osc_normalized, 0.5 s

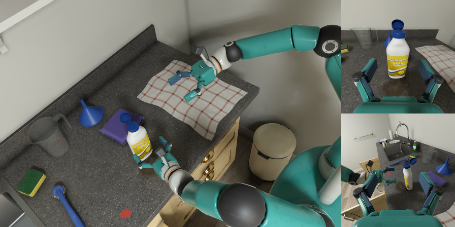R 596 108 299, 30 94 -18, 94 -32 -14, 96. L 608 278 154, 97 -20 -14, -20 -98 0, 96. Camera 136 543 999, 47 -40 -79, -75 -65 -12

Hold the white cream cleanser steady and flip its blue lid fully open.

[0.000, 0.000, 0.000, 0.000, 0.000, 0.000, -1.00, -0.081, 0.020, 0.067, 0.000, 0.000, 0.000, -0.99]
